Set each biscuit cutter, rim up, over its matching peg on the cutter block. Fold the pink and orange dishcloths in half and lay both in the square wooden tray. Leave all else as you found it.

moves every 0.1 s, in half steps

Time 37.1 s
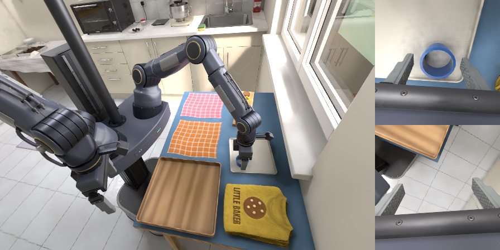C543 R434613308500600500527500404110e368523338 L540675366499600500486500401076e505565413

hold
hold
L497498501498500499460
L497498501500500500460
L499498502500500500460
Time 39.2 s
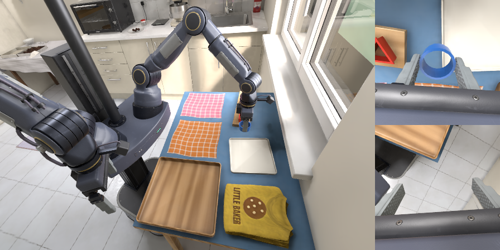C543 R434613308500600500527500404110e369523338 L551659407500600499474499403055e504549443

L527498608502508501500
L527500608500510500500e503504567
L527500608501510498500
L529498608501508498500
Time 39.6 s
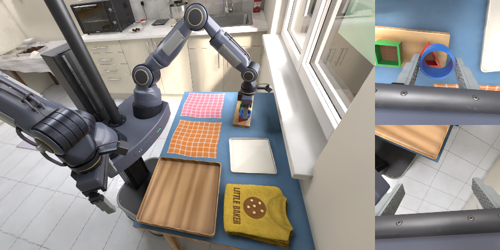C543 R434613308500600500527500404110e369523338 L557660429500600500468500405055e505549456

L529498608500508500500
L528498606500510500500
L526498605500510500500
L527498608500508500500
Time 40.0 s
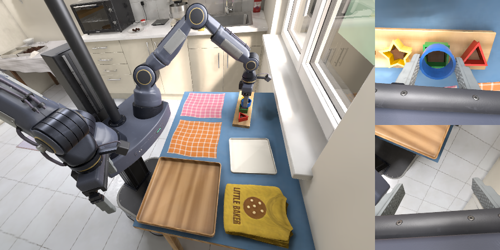C543 R434613308500600500527500404110e369523338 L564659452500600500461500408055e504552467

L527498608501508498500
L526500605501510498500
L527502608502508501500
L525506601502506501500
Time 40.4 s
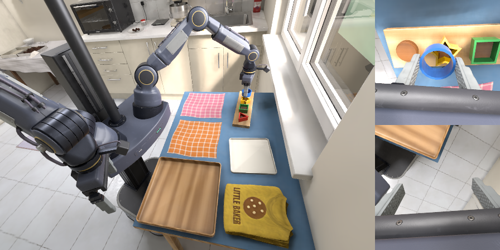C543 R434613308500600500527500404110e369523338 L570660475500600500456500410055e505557477

L518508579
L512508555501502498500
L507502528
L501500509
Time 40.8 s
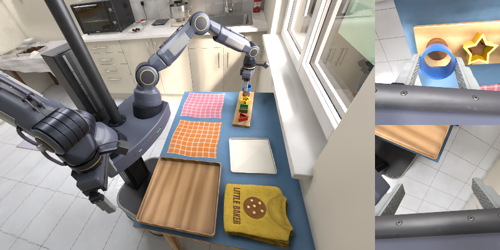C543 R434613308500600500527500404110e369523338 L573662488500600500454500411055e506562482

L498498499500500500500
hold
L498500499
L499514497
L501528498
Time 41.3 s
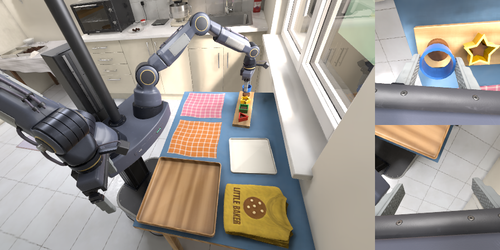C543 R434613308500600500527500404110e369523338 L573663488500600500454500411055e507563482

L501532498
L498528499
L498522499
L498520499
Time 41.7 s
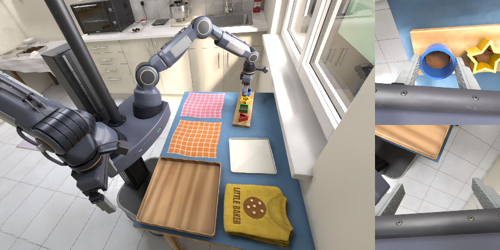C543 R434613308500600500527500404110e369523338 L573669487500600500454500411055e509567482

L498512499
hold
hold
L497482501
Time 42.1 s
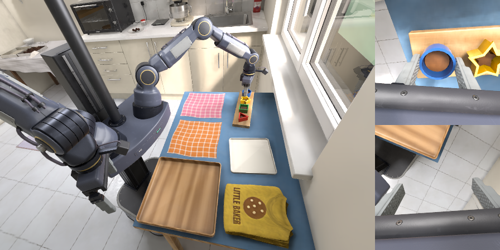C543 R434613308500600500527500404110e369523338 L573671487500600500454500411055e509568482

L497462501
L498452499
L499456497
L498472499
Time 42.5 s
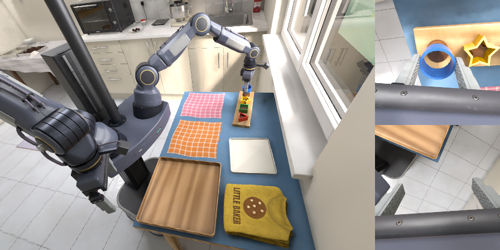C543 R434613308500600500527500404110e369523338 L574662487500600500454500411055e507563481

L498490499
hold
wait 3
L497496497
hold
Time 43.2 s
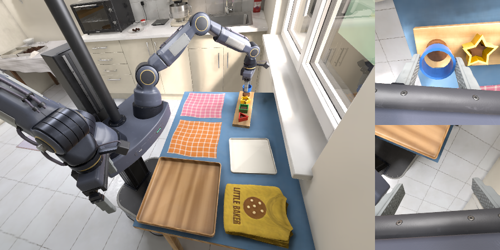C543 R434613308500600500527500404110e369523338 L573662487500600500454500411055e507563481

hold
hold
L499516502
L499532504
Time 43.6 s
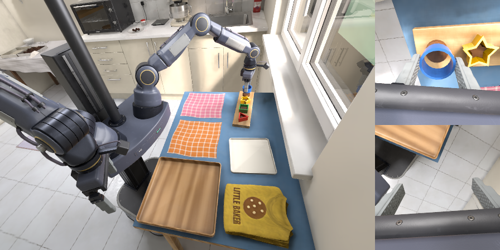C543 R434613308500600500527500404110e369523338 L574664487500600500454500411055e507563481

L499534504
L499526502
L498522499
L498520499
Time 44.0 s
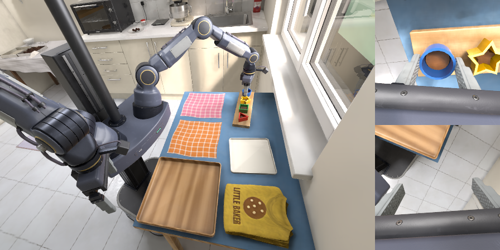C543 R434613308500600500527500404110e369523338 L574670487500600500454500411055e509567481

L498512499
hold
hold
R507506522500496500460 L498502499500500500514
R517512547500492500460
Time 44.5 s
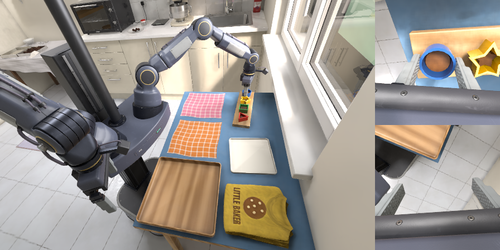C543 R435614310500600500528500404110e369523337 L574671488500600500454500411055e509568481

R529520572500486500460
R538524590500482500500
R541528600500480500460
R539528599501480498468
